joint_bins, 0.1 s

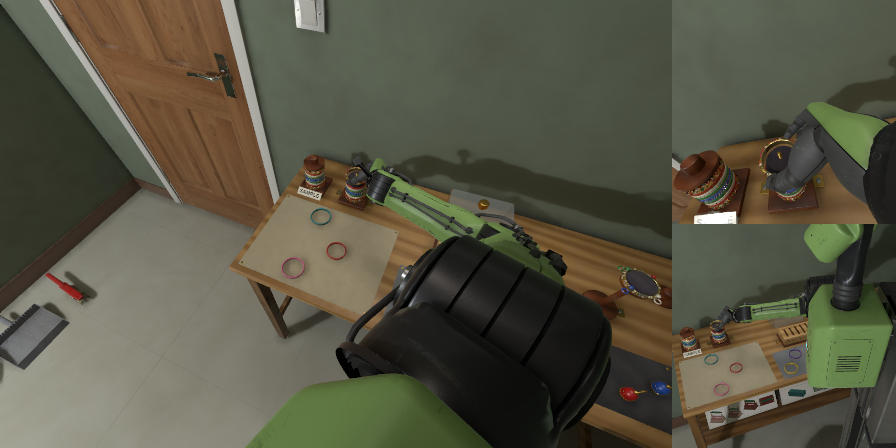R joints -7 49 84 -43 125, 499 -570 110, 71 3 -71, 4 -100 0, 42, tips 15 7 125, 15 85 125, 7 44 66, -10 41 59. Torso joints 770. Base. Head -46 54. Camera 101 -54 735, 41 -43 -80, -72 -69 0

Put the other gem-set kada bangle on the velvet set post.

129 126 125 133 125 72 128 128 128 128 128 128 128 128 128 128 128 128 128 128 128 128 128 128
